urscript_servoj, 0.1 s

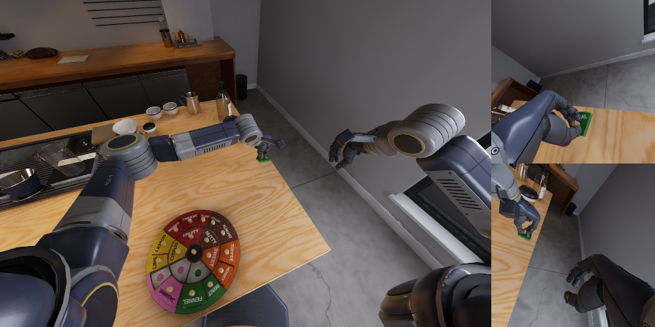R joints 70 79 -66 118 66 -88 40, 450 -267 1151, 0 0 -100, 100 2 0, 15, tips 15 32 124, 24 62 126, 6 61 125, -10 40 66, -21 39 59. L joints 11 80 -89 71 57 -58 41, 594 -52 1024, 0 0 -100, -89 45 0, 6, tips 15 -36 124, 24 -56 125, 6 -58 126, -10 -40 65, -22 -39 59. Torso joints 672. Base. Camera 112 1 1530, 65 2 -76, 3 -100 0
servoj([1.2234, 1.3831, -1.1527, 2.0677, 1.1556, -1.5440, 0.6915]) # right
rq_move(216) # right
set_thumb([0.015, 0.032, 0.124]) # right
set_index([0.024, 0.062, 0.126]) # right
set_middle([0.006, 0.061, 0.125]) # right
set_ring([-0.010, 0.040, 0.066]) # right
set_little([-0.021, 0.039, 0.059]) # right
servoj([0.1882, 1.4031, -1.5582, 1.2457, 1.0009, -1.0092, 0.7156]) # left
rq_move(239) # left
set_thumb([0.015, -0.036, 0.124]) # left
set_index([0.024, -0.056, 0.125]) # left
set_middle([0.006, -0.058, 0.126]) # left
set_ring([-0.010, -0.040, 0.065]) # left
set_little([-0.022, -0.039, 0.059]) # left
set_torso([0.672])
set_base([0.000, 0.000, 0.0000])

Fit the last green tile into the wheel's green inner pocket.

set_ring([-0.010, 0.040, 0.065]) # right
servoj([0.1962, 1.4022, -1.5574, 1.2548, 1.0068, -1.0066, 0.7013]) # left
rq_move(247) # left
set_thumb([0.015, -0.038, 0.125]) # left
set_index([0.024, -0.055, 0.125]) # left
set_middle([0.006, -0.056, 0.125]) # left
set_little([-0.021, -0.039, 0.058]) # left
set_base([0.000, 0.000, 0.0003])
